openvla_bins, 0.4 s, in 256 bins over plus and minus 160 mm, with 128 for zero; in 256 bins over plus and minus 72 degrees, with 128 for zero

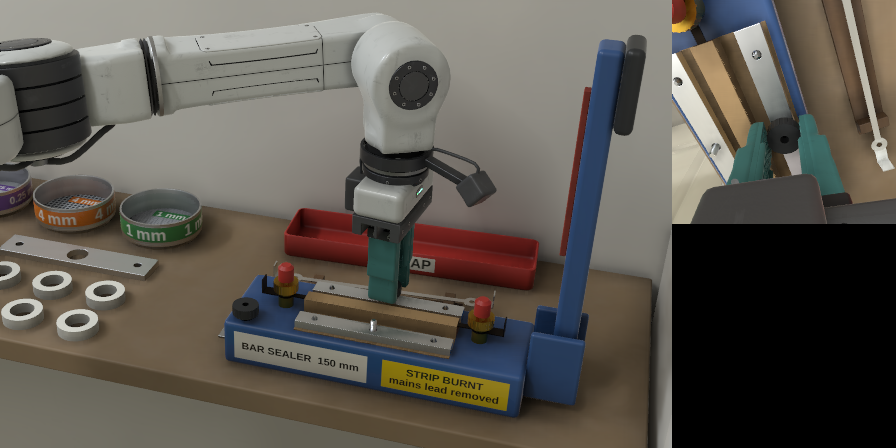R 54 58 1025, -2 88 48, 40 -43 81, 25. Camera 618, 3 -88 -48

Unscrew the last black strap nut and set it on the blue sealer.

128 128 128 126 198 166 107
